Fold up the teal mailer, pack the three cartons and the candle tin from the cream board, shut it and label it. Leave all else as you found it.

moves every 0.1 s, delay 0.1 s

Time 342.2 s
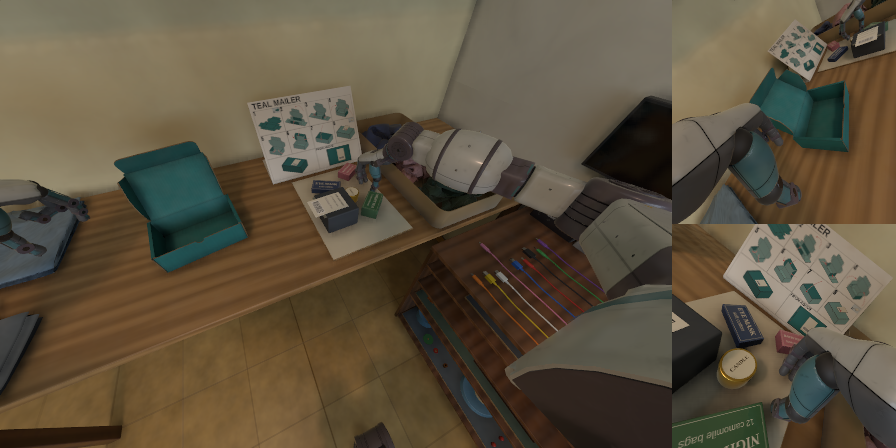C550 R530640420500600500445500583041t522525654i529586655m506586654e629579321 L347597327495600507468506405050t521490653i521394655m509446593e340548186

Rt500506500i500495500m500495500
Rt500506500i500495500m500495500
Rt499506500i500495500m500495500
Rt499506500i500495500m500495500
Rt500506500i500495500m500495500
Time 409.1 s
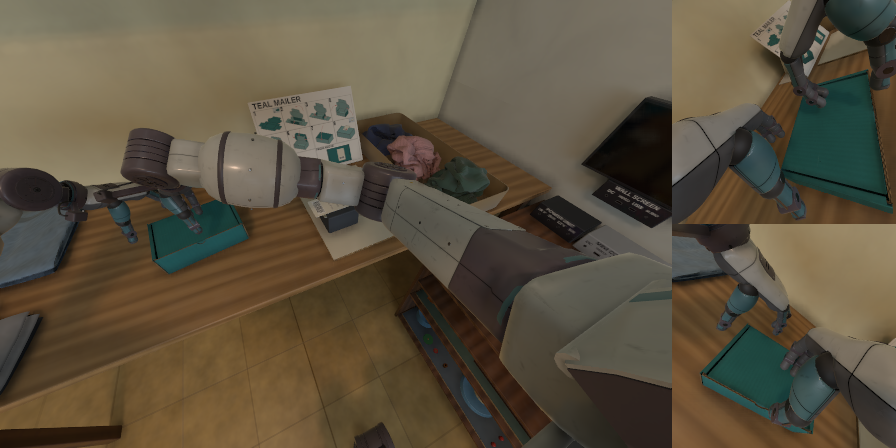C550 R403615353504600494445508583062t521517653i530601655m506599654e529583343 L364622358496600507467506406111t521508653i531378655m506376655e346565218

R537479531507500504500e544493510 L491463479497509499500t500491500i499509500m500510500
R536478531507500505500e545492508 L490462477497509499500t500490500i500510500m500511500
R537479530508500505500 L490463476497509498500t500490500i500510500m500511500
R536479529508500505500 L491463477497509498500t500491500i500511500m500511500
R526486520505500503500 L494474484498507499500t500491500i500511500m500511500e497488493
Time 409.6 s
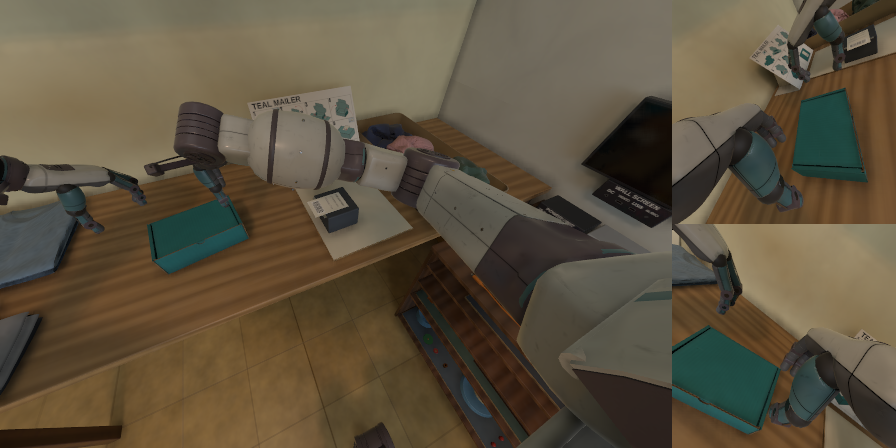C550 R421603368495600507445492583061t521517653i530598655m506599654e551579348 L360603347497600505454503411084t521496654i530391655m506390655e343557211

R511494510 L497488493t500491500i500511500m500511500
Lt500491500i500511500m500511500
Lt500492500i500511500m500511500
Lt500491500i500511500m500511500
Lt500490500i500511500m500511500
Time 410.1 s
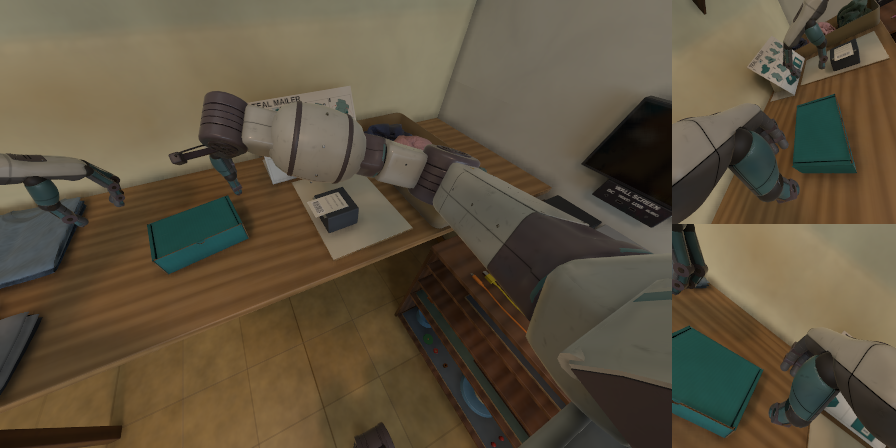C550 R427600373493599511446487583061t521517653i530598655m506599654e558578348 L358596343498600503449502414051t521481654i530410655m506409655e342554209

Lt500490500i500506500m500506500
Lt500489500i500504500m500505500
Lt500498499i500503499m500502499
Lt501490497i500508498m500506498
Lt502482495i500513497m500507498
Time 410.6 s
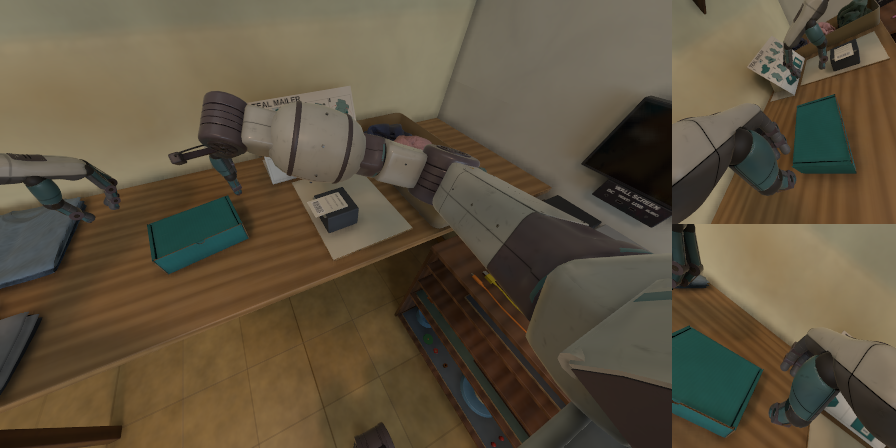C550 R427599374493599511446487583061t521517653i530598655m506599654e558578348 L358596343498600503449502414029t521469653i530420654m506419654e342554209

Rt500496501i499506501m500491497 Lt502477494i500514496m500508498
Rt500485501i496516501m501470481
Rt500480501i493526499m502459457 Lt500491497
Rt500479499i493524497m502468449 Lt500494498i500502499
Rt500482497m502486460
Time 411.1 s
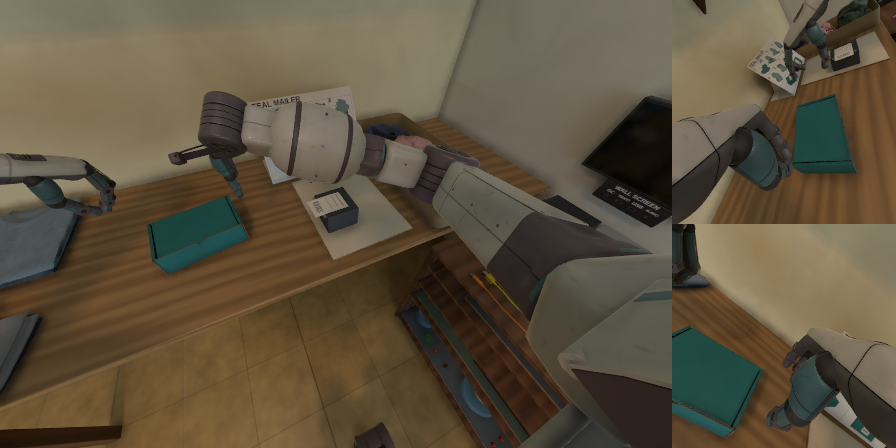C550 R427599374493599511446487583067t521504654i526615656m507568634e558578348 L358596343498600503449502414000t523449648i530433651m506428652e342554209

Rt500489498m501497485
Rm500499493 Lt501495499
Lt501495499
R501500499500499500500t500506501i500498500 Lt499515505i500490503m500494502
R505502494500495495500t500510501i500495501 Lt498518505i500487504m500492503
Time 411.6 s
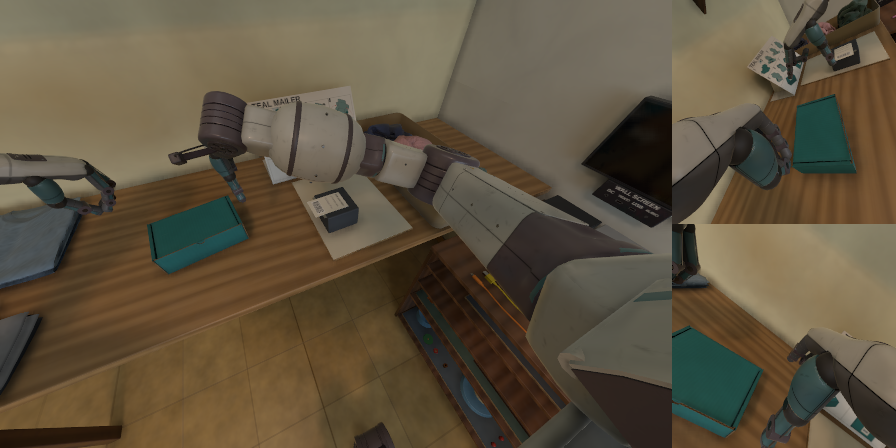C550 R427600374493599511446487583084t521486652i522627654m508554594e558578348 L358596343498600503449502414000t523447648i530432651m506428652e342554209

R511504487501490490500t500512501i500493501 Li500489503m500493502
R513504483501486486500t500511500i500494499e505486504
R514505482501485486500t500511500i500494498e504485504
R514504483501486486500t500511500e503484505
R515506482501486485500t500511500i500495499
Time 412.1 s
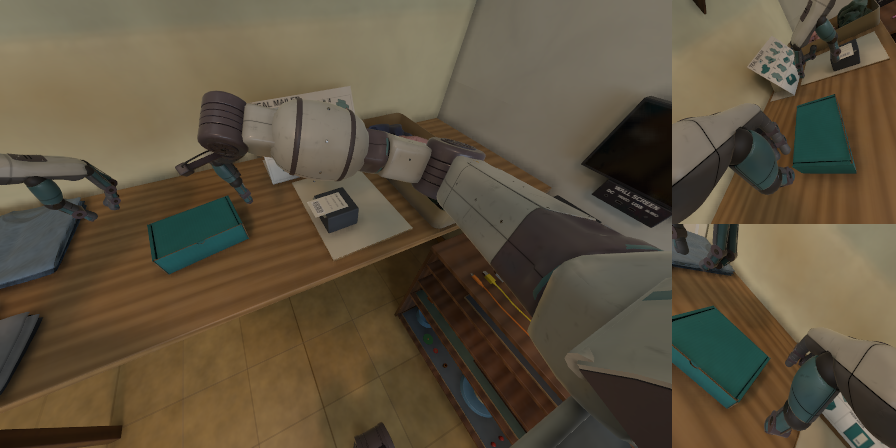C550 R432601368507599513431495572061t521503653i522614655m508554594e560573350 L358596343498600503449502414024t521464653i530420655m506420654e342554209

R515504483501486485500t500511500i499493500
R515503484500486485500t500511500i500491500
R516503485500486485500t500510500i500490500
R515502485500486486500t500509500i500489500
R516502486501486486500t500508500i500489500
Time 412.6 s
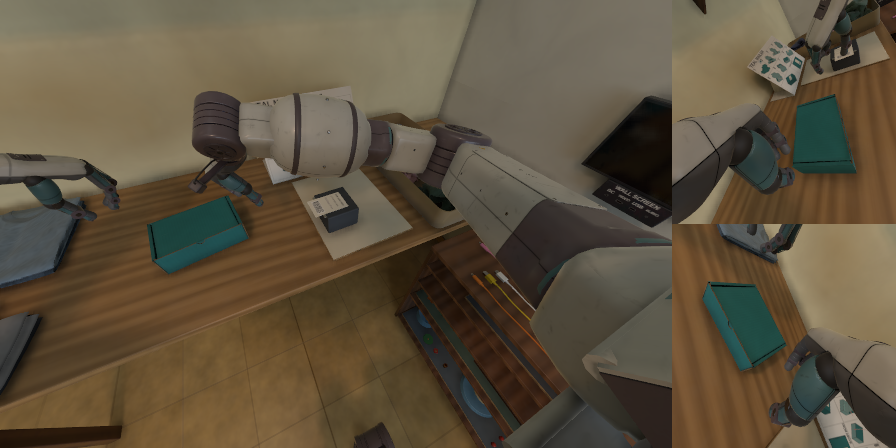C550 R441603360528594520417513553038t521519653i522602654m508554594e560567351 L358596343498600503449502414024t521465653i530419655m506420654e342554209

R517502487501486485500t500508500i501489500
R517501488501486485500t500508500i501489500
R517502488500486485500t500499500i500499500m500501499e499486503
R517501490500486486500t500504499i500495499m500500497
R517501491500486485500t501500500i500499500m501500500
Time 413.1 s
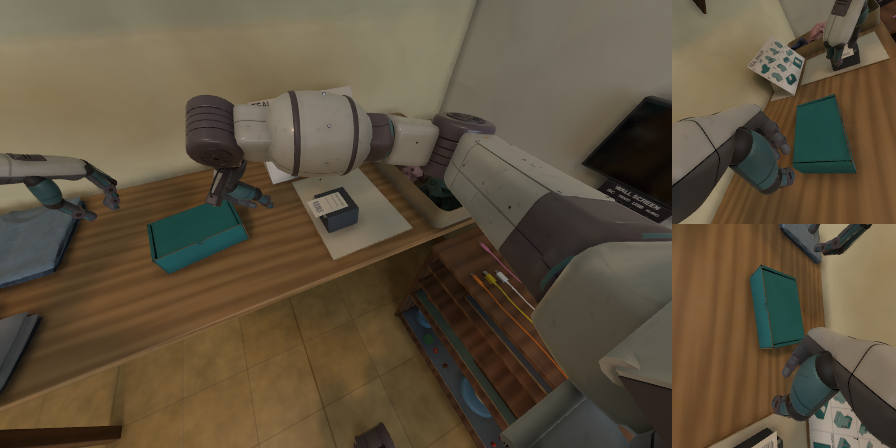C550 R450604354544584531412534532020t521530653i523587655m508554593e560562353 L358596343498600503449502414024t521465653i530419655m506420654e342554209

R517501491501486485500t500503500i500497500m500500501
R516501492501486485500t500502501i500498501
R516501493501486486500t500502500i500498500
R516501494501486486500t500508499i501492499m500500497
R516501494501486486500t500501500i500498500m501500500
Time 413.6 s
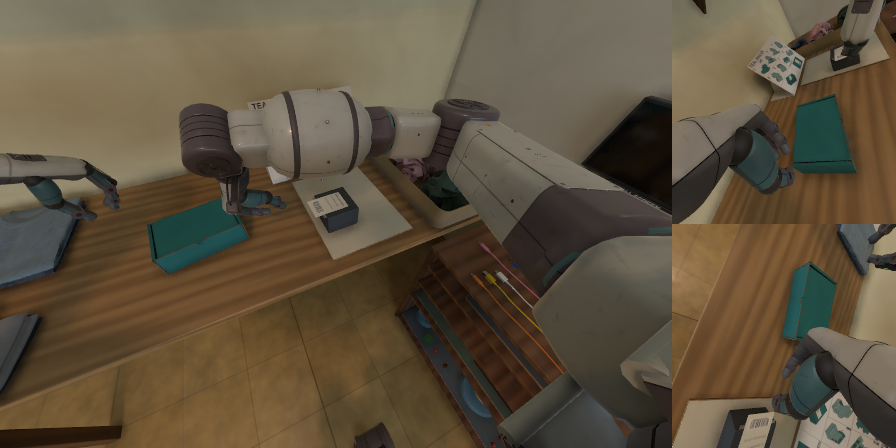C550 R460604350554570547418557510017t522532653i523585655m508554593e560555354 L358596343498600503449502414024t521465653i530419655m506420654e342554209

R515502494501487485500t500504499i500496499m500500499
R514501496501487485500t500497501i500502501m500500502e495483502
R514501496501486485500e495470503
R513501497501486486500e494472502
R512501497500486486500t500499500e492473501
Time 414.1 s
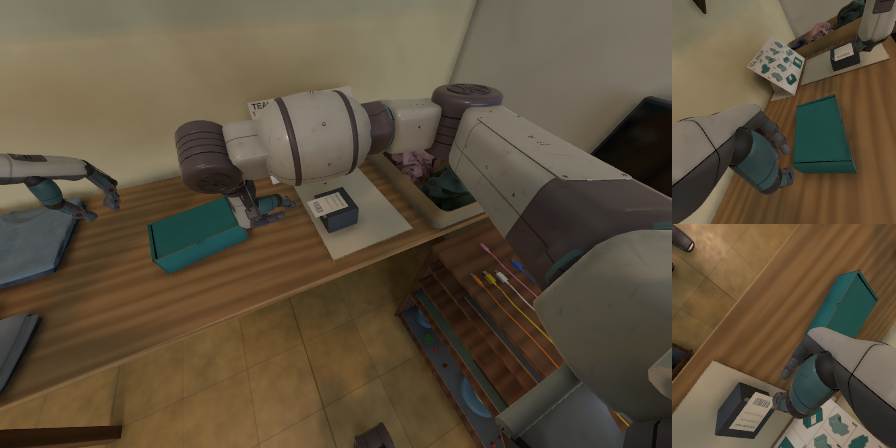C550 R468604348557554563435576493015t522533654i523583655m509554593e557546355 L358596343498600503449502414024t521465653i530419655m506420654e342554209

R512501498500487485500e491471501
R511500499501487486500e490473500
R510501499501487486500e490471500
R509500499501486486500e489471499
R508500500501486485500e489477499
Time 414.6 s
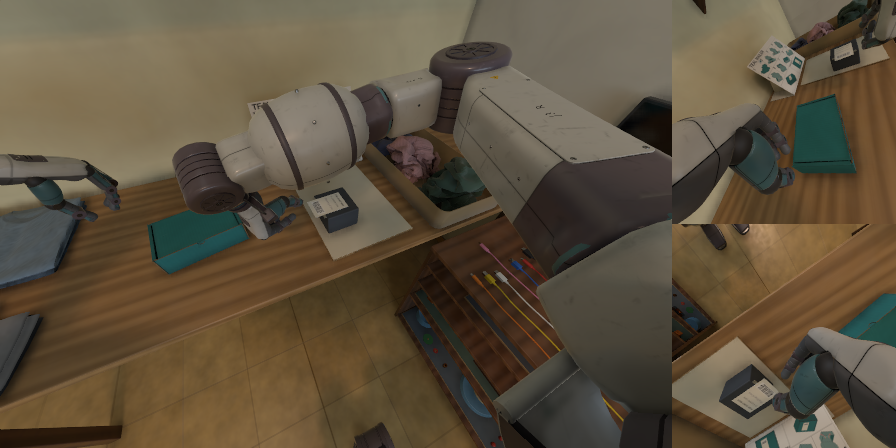C550 R473604348552540575457589483015t522533653i523583655m509554593e554535355 L358596343498600503449502414024t521465653i530419655m506420654e342554209

R507500500500486486500e489480498
R507503501500487487500e487475497
R508506502501488487500e487480497
R508517505501491490500e492495499
R508533508500494494500e496514501
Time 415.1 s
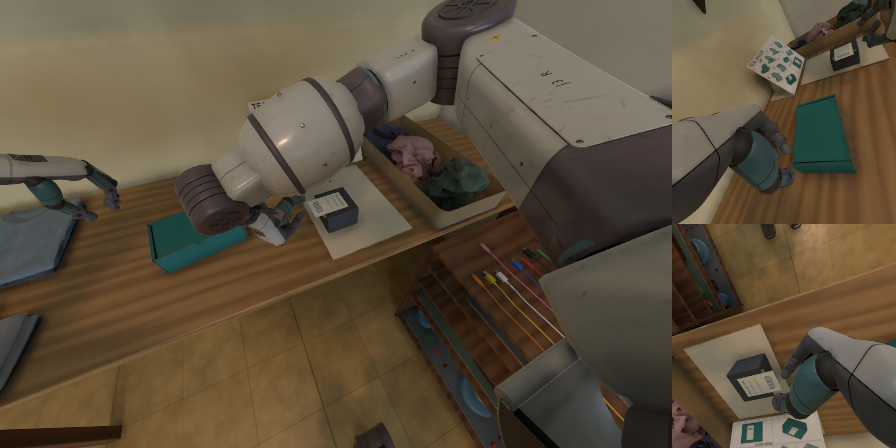C550 R477605349540526588487597478015t522533653i523583655m509554593e547523354 L358596343498600503449502414024t521465653i530419655m506420654e342554209

R508547513e498525502
R507551514500499499500
R504536510
hold
hold
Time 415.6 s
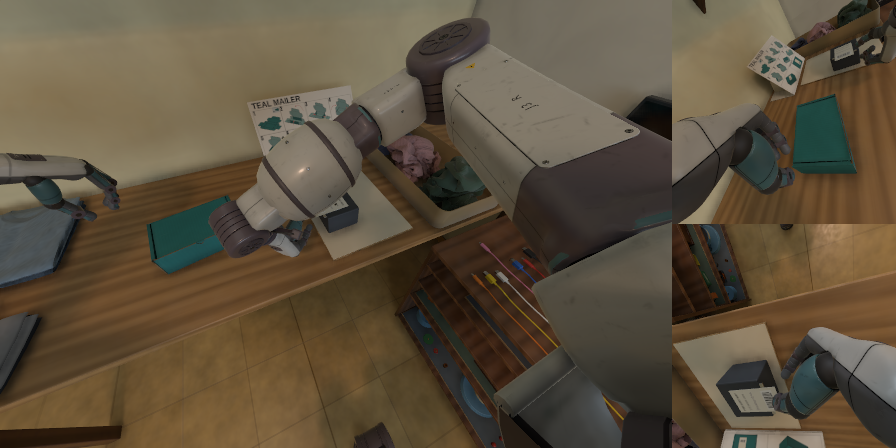C550 R480624354538524590492597478015t522533653i523583655m509554593e546533354 L358596343498600503449502414024t521465653i530419655m506420654e342554209

R500499499
hold
R502502506
R505505518
R508507525500499500500t500504500i500495500
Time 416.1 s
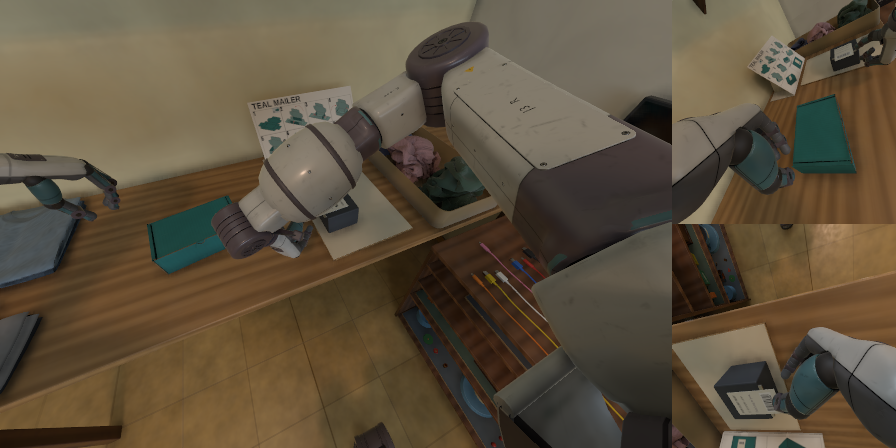C550 R480624355537524590491597478015t522533653i523583655m509554593e547533355 L358596343498600503449502414024t521465653i530419655m506420654e342554209

R508507522t500502499i500497499
R506505516t500507498i500493498m500500498
R505504513t500502500i500498500m500501500
R504503510t500501500i500499500m500501500
R503502505t500504499i501495499m500500498
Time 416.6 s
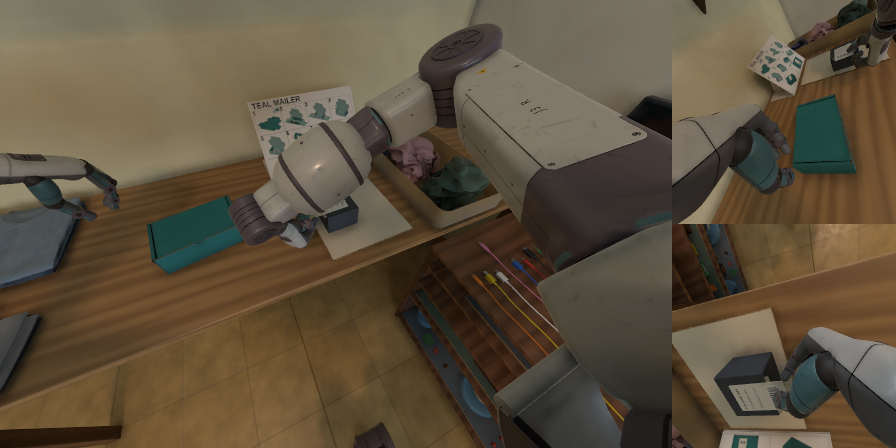C550 R483627365537524590491597478007t522538652i524577654m509554592e552534355 L358596343498600503449502414024t521465653i530419655m506420654e342554209

Rt500499500i500500501m500500501
Ri500501500m500499501
Rt500502500i500498500m500499500
Rt500500501i500498500m500500501
Rt500503501i500497501
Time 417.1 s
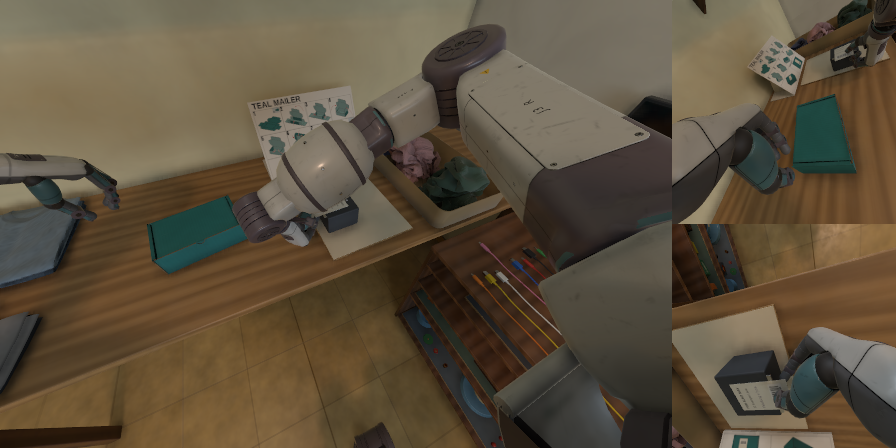C550 R484628366537524590491597478005t522539652i524575654m509554592e554534355 L358596343498600503449502414024t521465653i530419655m506420654e342554209

Rt499503501i500497501m500500501
Rt500505500i501495500
Rt500506500i501493500
Rt500505500i501494500
Rt500505500i501495500
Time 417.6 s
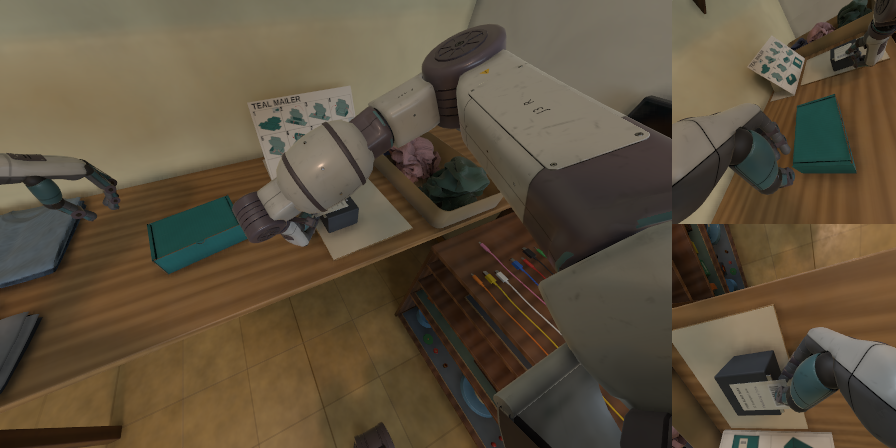C550 R484628366537524590491597477000t522545653i525568656m509554593e554534355 L358596343498600503449502414024t521465653i530419655m506420654e342554209

Rt500505500
Rt500505500
Rt500505498i500493498m500500499
R500500501t501509496i502488496m500499496
Rt501513494i502484494
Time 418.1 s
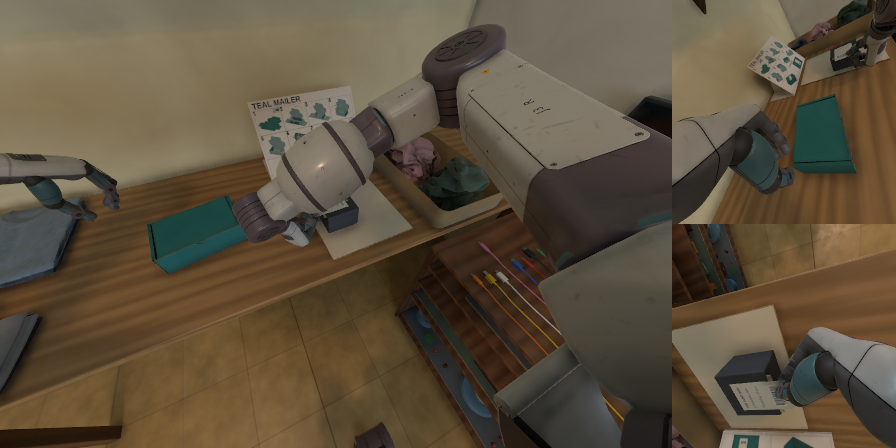C550 R484628366537524590491597478000t521548654i525565655m509554593e554534355 L358596343498600503449502414024t521465653i530419655m506420654e342554209

R500499500i502487495m500500496
R500494500t501515495i502487495m500500496e501492500
R500487500m500500496
R501478500m500500496
R502472501
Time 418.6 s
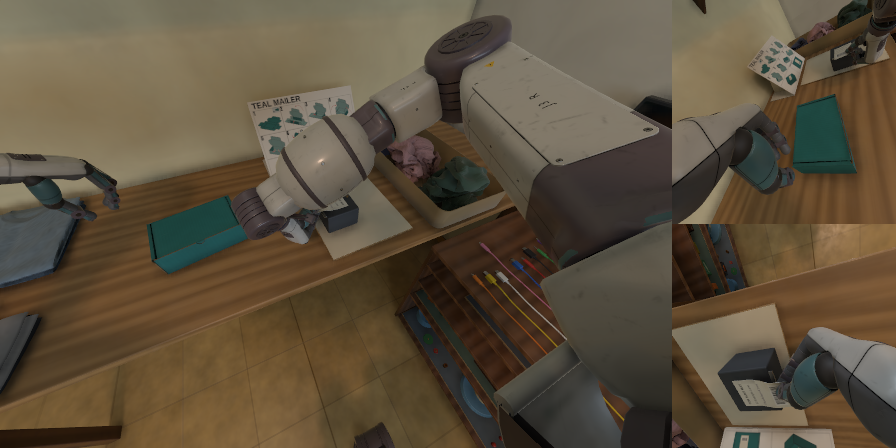C550 R484624366536524590491597477000t521549653i525563655m509553586e554531355 L358596343498600503449502414024t521465653i530419655m506420654e342554209

R502466501m500500496
R500461500 L500500500
R496455499t502514495m500500496e505473497
R492452498500499500500e503470495 Le500498500
R483466503499493500500m500501498e498477496
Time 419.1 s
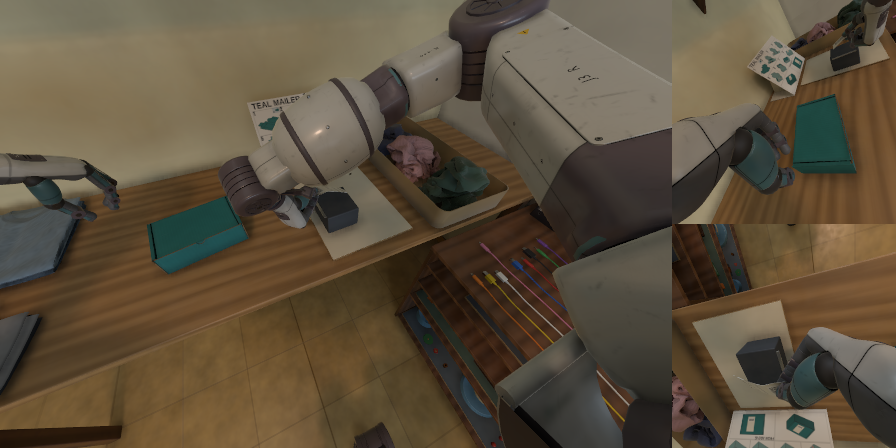C550 R483606366536524590491597477000t521549653i525563655m509554581e558522354 L358596343498600503449502414024t521465653i530419655m506420654e342554209

R474488508499486500500
R468502513499482500500m500502499
R466504514499480501500
R466504513498479501500
R467503510498479501500
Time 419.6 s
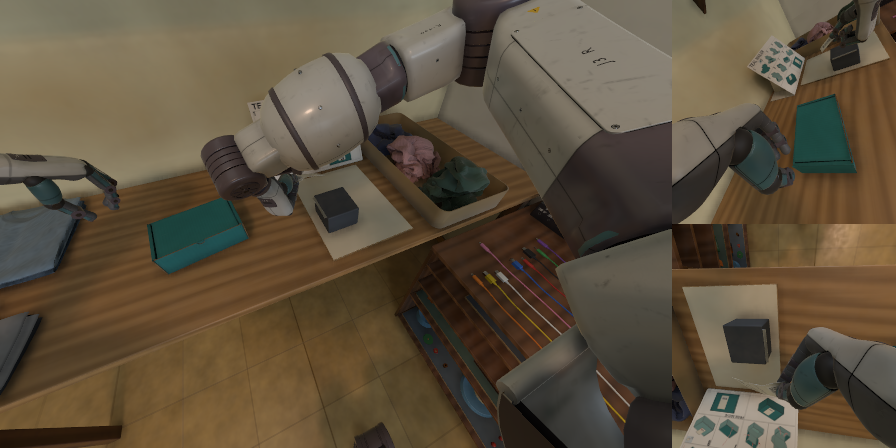C550 R469601371512527596497596474000t521549653i525563655m509556579e557516353 L358596343498600503449502414024t521465653i530419655m506420654e342554209

R467503507498479501500e499500500
R466504506499479501500e498499500
R466504504499479501500e498499500
R467504502498479501500
R467503500498478501500
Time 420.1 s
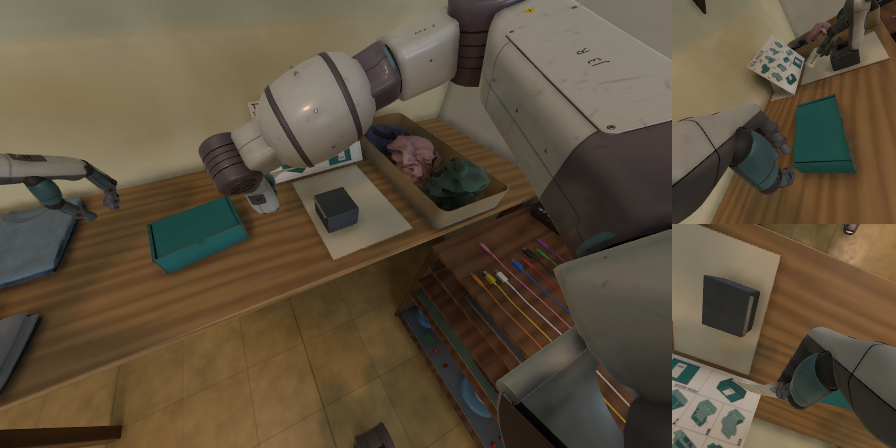C550 R450602374478529593506596472000t521549653i525563655m509556579e555516353 L358596343498600503449502414024t521465653i530419655m506420654e342554209

R468504499498478501500
R469504496498479501500
R470503495498479501500
R470503492498479501500e499499500
R471503491499479501500 L502500501
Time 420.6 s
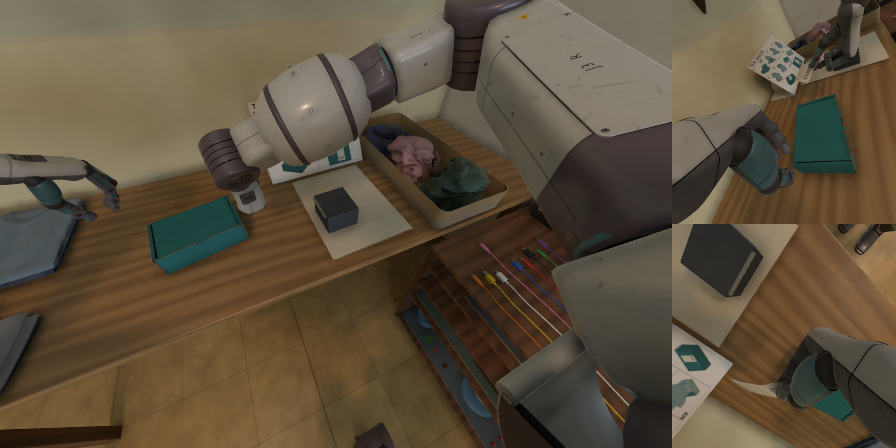C550 R433604372447532579515595472000t521549653i525563655m509556579e555518353 L358596343498600503449502414024t521465653i530419655m506420654e342554209

R473502489499479501500 L514500512500500499500
R475503488498479500500 L529501525
R476502487498479501500 L540500534500501499500
R477503486498479501500 L542499536501501499500
R478503484498479501500 L541499535501501498500
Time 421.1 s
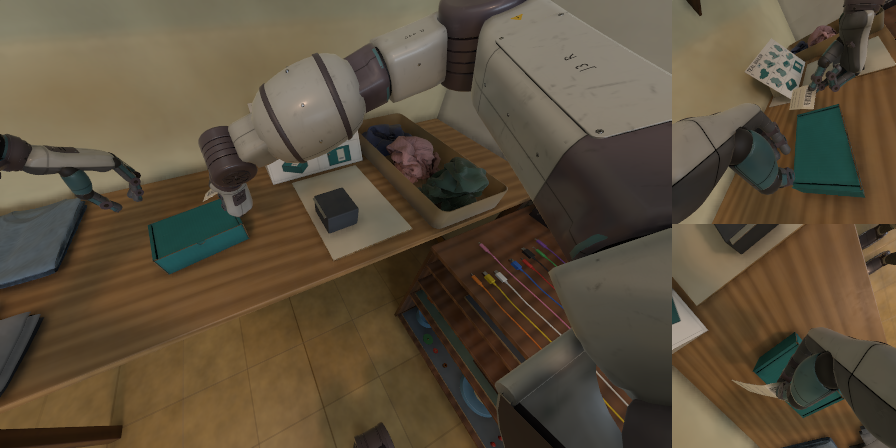C550 R419605365423533555524594477000t521549653i525563655m509556579e553518353 L370597353500600503448502415024t521465653i530419655m506420654e344556218

R479502482498479501500e495496499 L540499534501501498500e511503535
R480502481498479501500 L540500534501501498500e512501535
R481502482498480501500 L539500532
R488501489499486501500 L527499522
R495501495 L512500510
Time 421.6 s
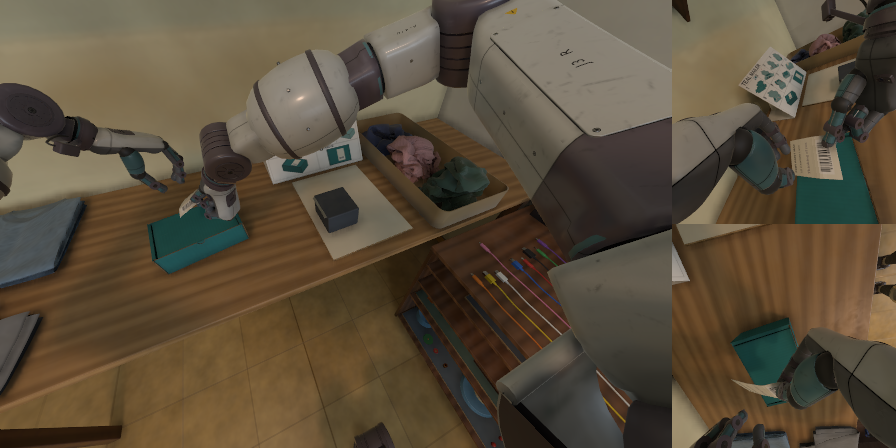C550 R408606355409533524530594483000t521549653i525563655m509556579e549516353 L391596370502600504447504415024t521465653i530419655m506420654e351557238

R500500499500498500500
hold
hold
R500501500
R500503501497500501500 L501503500
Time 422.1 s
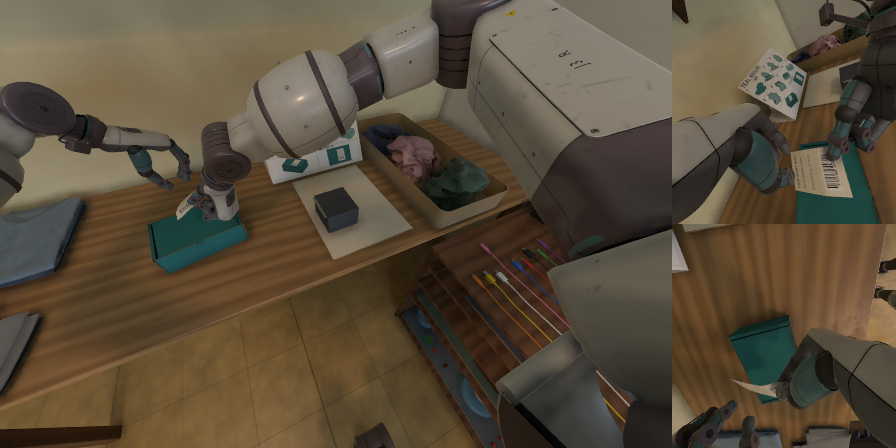C550 R408606354408533522530594484000t521549653i525563655m509556579e550517353 L391596371502600504447505415024t521465653i530419655m506420654e351557239

R500508502490501503500 L501509498
R501511504484502504500 L501515497
R501512505482502506500 L502518497
R501512505482502506500t503514495e517535504 L503517497
R501513504482502506500e516537503 L502517497e500506497
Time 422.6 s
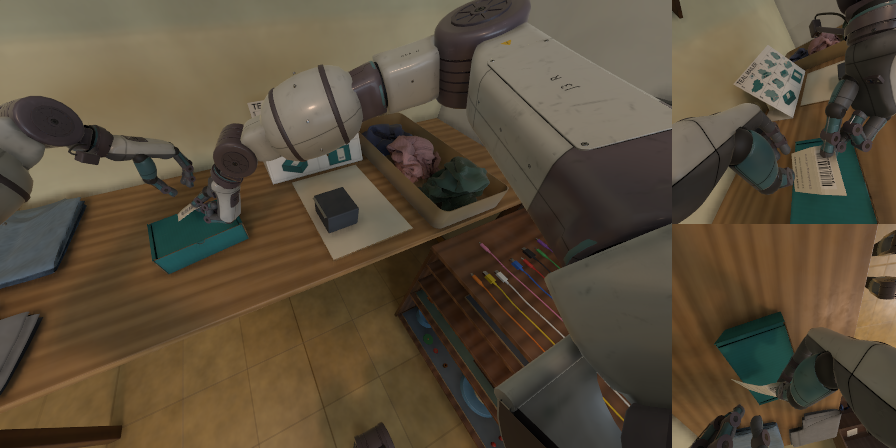C550 R408610355407532518524590464000t521549653i525563655m509556579e554525354 L392602370502600504447505415024t521465653i530419655m506420654e351559237

R501513503484502503500 L501515498e500504497
R501515502486501500500 L500514499e500502497
R501517500486500496500 L501516499e501507499
R501515498485500492500 L500515500e501507499
R500511498485500490500 L500514500e501507499
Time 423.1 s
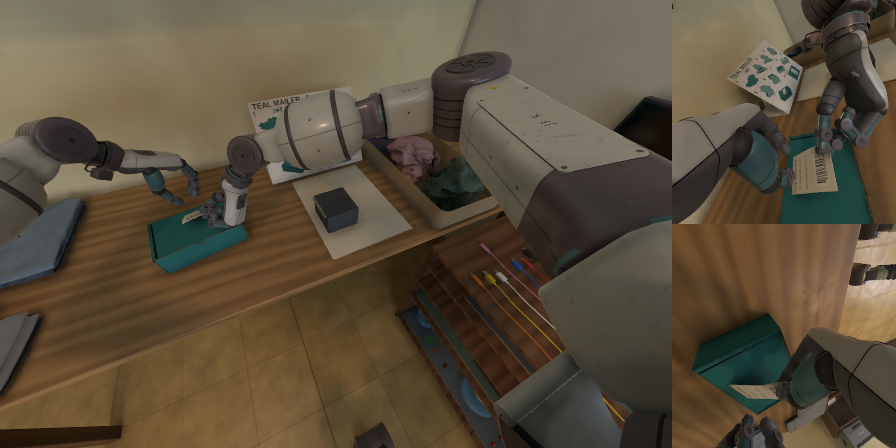C550 R408618356407536511523577440000t521549653i525563655m509556579e558541355 L392610369502600504447505415024t521465653i530419655m506420654e351562236

R499509498485501489500 L500514499e501505499
R499507499488501490500 L500512499
hold
R500501500498500498500
hold
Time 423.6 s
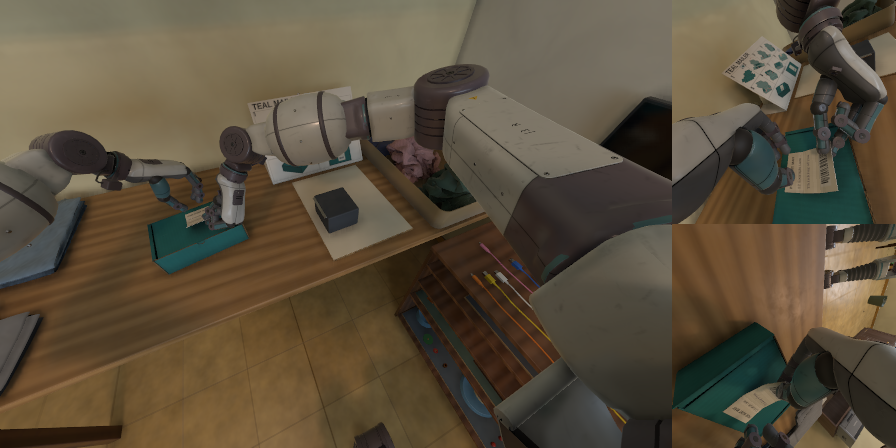C550 R409622355414551504532560427000t521549653i525563655m509556579e551545355 L392615369502600504447505415024t521465653i530419655m506420654e352565236

L501500500
hold
hold
L500512500
L500523499
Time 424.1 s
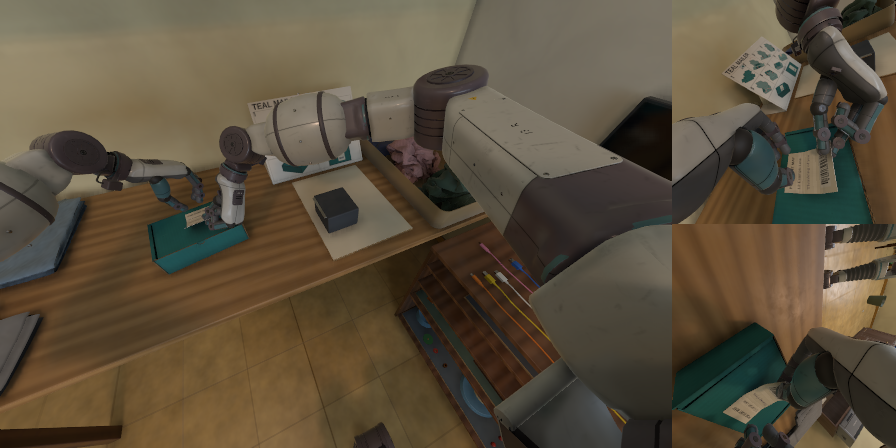C550 R408622355414551504532560427000t521549653i525563655m509556579e551545355 L392616369502600504447505415024t521465653i530419655m506420654e352566236

L501528499
L500521500
L500518500
L499514500
L500512499
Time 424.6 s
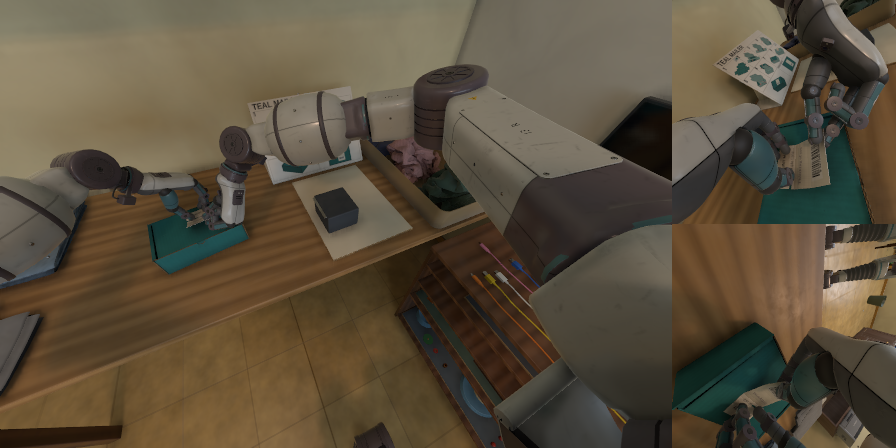C550 R408622355414551504532560427000t521549653i525563655m509556579e551545355 L392625369502600504447505415024t521464653i530419655m506420654e353570236

Lt501501501
L500512500
Lt501502501
hold
Rt502507498i501493498 Lt501503501
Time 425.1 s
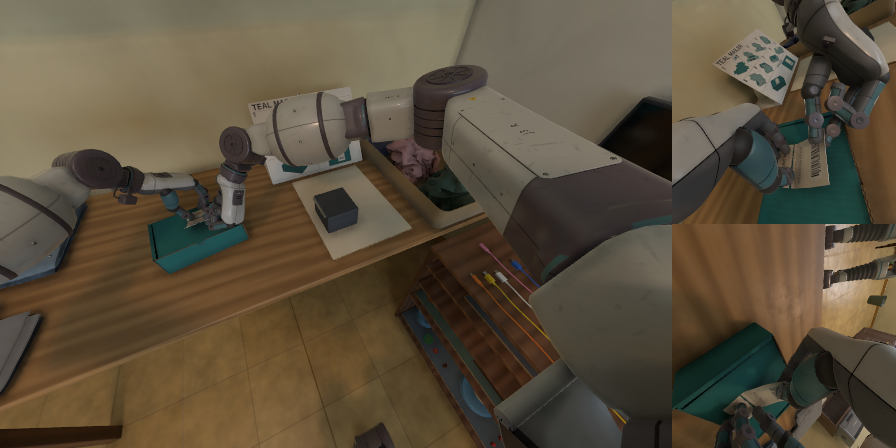C549 R408622355414551504532560427000t521549653i525563655m509556579e550545355 L392625370502600504447504415023t521463653i530419655m506420654e353570237

Rt500501500i500499500
Rt500499500i500501500
hold
Rt500500499i499503500 Lt502503501
Rt501500499i499507501 Lt502504501
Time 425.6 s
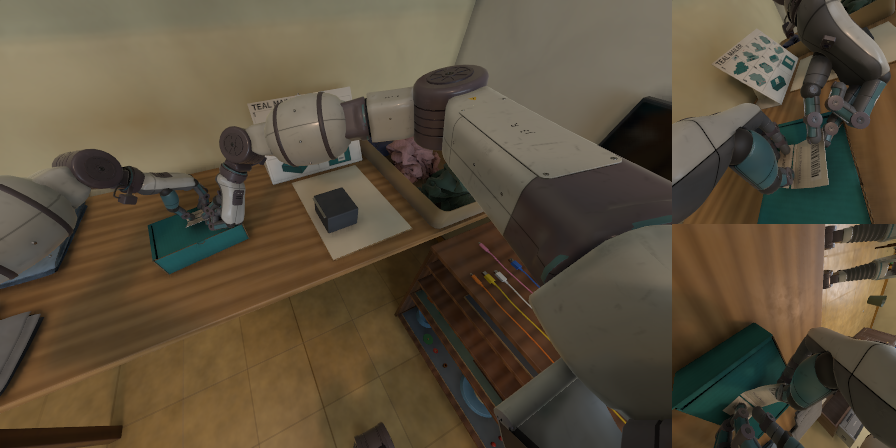C549 R408622355414551504532560427000t521546653i525563654m509556579e550545355 L392625370502600504447504415023t521463653i530419655m506420654e353570237

Rt501497500i499509500m500500501
Rt501493500i498517499m500499506
Ri498517497m500498509 Lt502504502
Rt500497500i498516498m500499508
Ri499511499m500501505 Lt499504502
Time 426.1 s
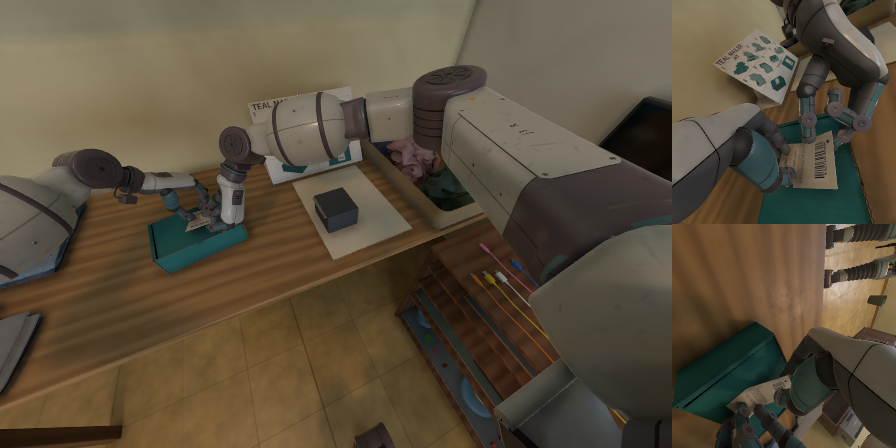C549 R408622356414551504532560427008t522539653i524580653m509554587e550545355 L392625370502600504447504415023t524463653i530419655m506420654e353570237

Ri499506500m500501504 Lt497505501
Ri499502501
Ri499499501m500500503 Lt496506501
Ri500497502 Lt496506501
Ri500496501m500500502 Lt496506501
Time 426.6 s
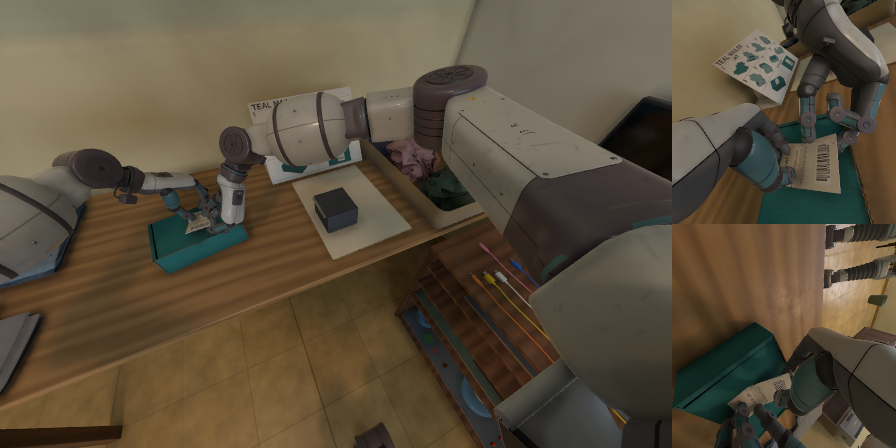C549 R408622356414551504532560427009t522540653i523583654m509555591e550545355 L392625370502600504447504415023t524463653i530419655m506420654e353570237

Ri500496501 Lt496506501
Ri500496500 Lt495506501
Ri500496500
Ri500496500
hold
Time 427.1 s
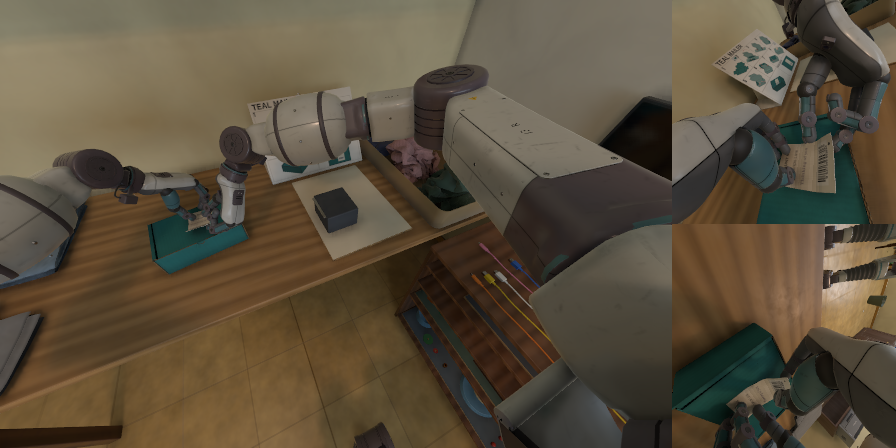C549 R408621355414551504532560427006t522540653i523578655m509555593e550545355 L392625370502600504447504415023t523463653i530419655m506420654e353570237

Ri500497500 Lt495507500
hold
Lt494507500
Lt494507501
Lt496505501i500501500
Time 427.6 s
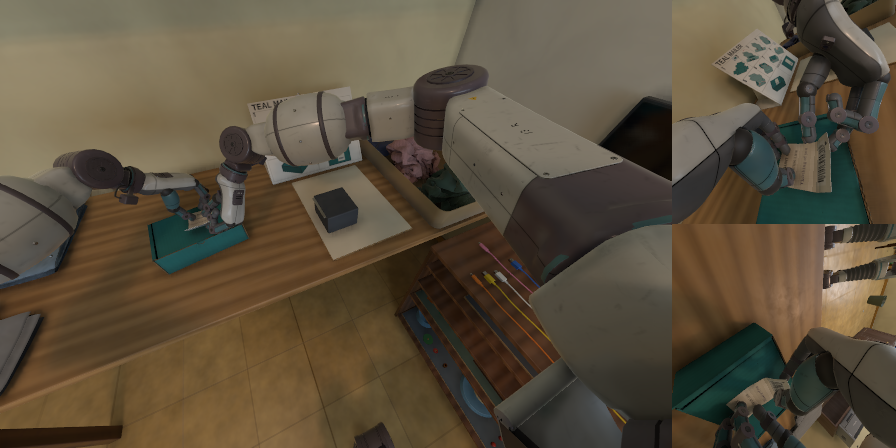C549 R408621355414551504532560427005t522540653i524575655m509555593e550545355 L393625370502600504447504415024t522464652i530419655m506420654e353570237

R499502501t499497500i499504500 L497512499t499498500i500504499m500501500
R500501500t500497500i499505500e502504500 Lt500492498i500507498m500503499
R501501499i499506500e504508500 Lt500490498i500508498m500504499
R501501498t500499500e505509500 Li500504498e499502497
R501501498t500498500i499505500e503507500 Lt499495500i500501500m500501500
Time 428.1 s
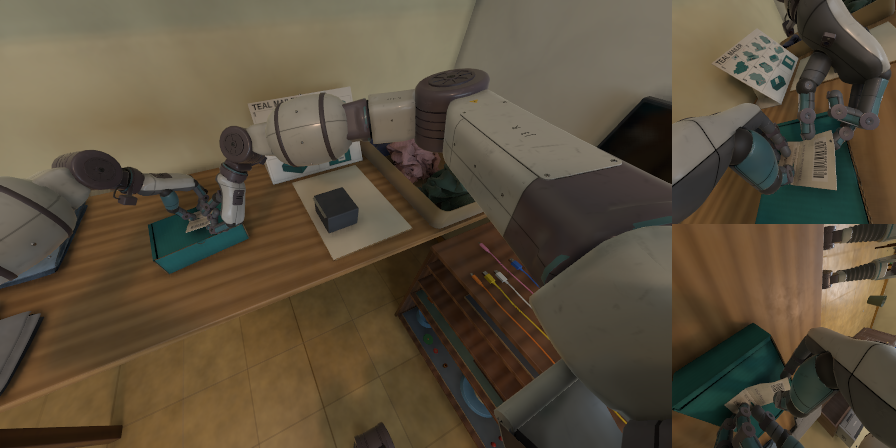C549 R409621355414551504532560427009t521537653i523579655m509555593e551546355 L392625369502600504447504415013t523459651i530427653m506423653e353570237

R502499497i499505500 Lt499499500i500498500m500499500
R504499496i499506500 Lt498501501i500496502m500498501
R504498495 Lt498503501i500496501m500498501
R505498494 Lt496508502i500494501m500497501
R507497492 Lt495510502i500494501m500497501
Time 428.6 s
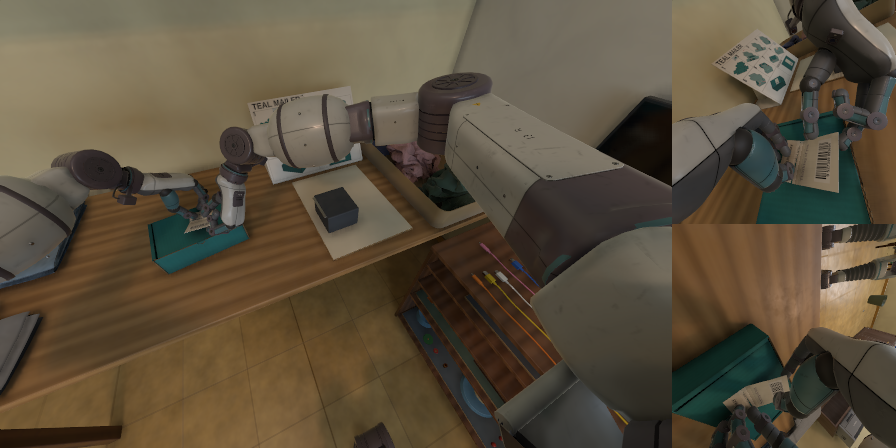C549 R410620353414551504532560427012t521535653i523581655m509555593e553547355 L392625369503600504447505415013t525457651i530424654m506422654e353569236

R510496491 Lt494511503i500495501m500496501
R514493491 Lt493512503
R522489495i499503500e522489500 Lt492511503
R530484505i500498500e530487499 Lt491512502i500501500
R536481515t500495500i500502500e535489498 L497504499t491513502m500501500
